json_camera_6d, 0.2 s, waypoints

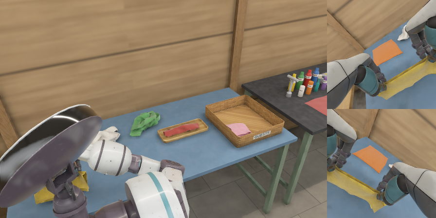R -435 307 1296, 7 86 51, -37 -45 81, 1, tips 22 42 154, 31 64 155, 5 64 154. L -599 351 1243, 7 86 51, 38 45 -81, 0, tips 23 -42 154, 31 -63 155, 7 -62 154. Base. Camera 1898, -4 -84 -55
{"right": {"position": [-0.435, 0.307, 1.296], "rotation": [-0.925, 0.246, -0.288, -0.372, -0.448, 0.813], "gripper": 0.001, "thumb": [0.022, 0.042, 0.154], "index": [0.031, 0.064, 0.155], "middle": [0.005, 0.064, 0.154]}, "left": {"position": [-0.599, 0.351, 1.243], "rotation": [0.921, -0.251, 0.297, 0.383, 0.451, -0.806], "gripper": 0.000, "thumb": [0.023, -0.042, 0.154], "index": [0.031, -0.063, 0.155], "middle": [0.007, -0.062, 0.154]}, "base": [0.000, 0.000, 0.000]}

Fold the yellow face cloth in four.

{"right": {"position": [-0.403, 0.294, 1.297], "rotation": [-0.925, 0.246, -0.289, -0.371, -0.426, 0.825], "gripper": 0.000, "thumb": [0.026, 0.079, 0.138], "index": [0.028, 0.038, 0.143], "middle": [0.007, 0.054, 0.148]}, "left": {"position": [-0.568, 0.339, 1.244], "rotation": [0.921, -0.250, 0.297, 0.381, 0.430, -0.819], "gripper": 0.000, "thumb": [0.025, -0.078, 0.138], "index": [0.028, -0.038, 0.143], "middle": [0.007, -0.051, 0.148]}, "base": [0.000, 0.000, 0.000]}
